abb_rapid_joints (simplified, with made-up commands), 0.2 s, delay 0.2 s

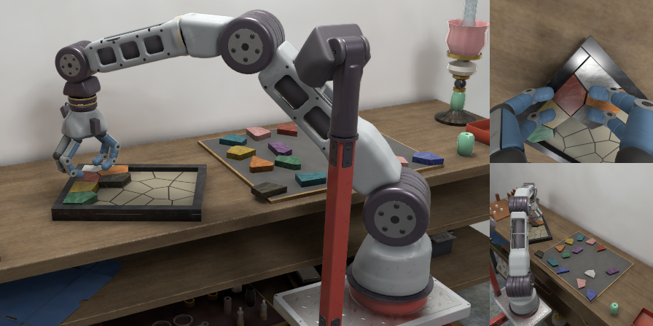R joints -48 39 67 0 73 120, 770 498 43, 0 1 -100, 31 -95 0, 46, tips 18 -31 130, 18 31 131, -18 31 131, -18 -32 131. Torso joints 176. Camera -587 785 620, 83 -41 -38, -44 -90 1
MoveAbsJ [-47.7,39.0,67.1,0.1,73.5,119.7], v10, fine, tool0;
g_MoveTo 46.0;
Set_thumb [18.0,-30.8,130.3];
Set_index [18.4,31.2,130.6];
Set_middle [-18.4,31.3,130.5];
Set_ring [-18.4,-31.6,131.0];
Set_torso [175.5];

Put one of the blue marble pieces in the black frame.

MoveAbsJ [-47.7,39.0,66.7,0.1,74.0,119.7], v10, fine, tool0;
Set_index [18.4,31.3,130.5];
Set_middle [-18.4,31.4,130.4];
Set_ring [-18.4,-32.2,130.7];
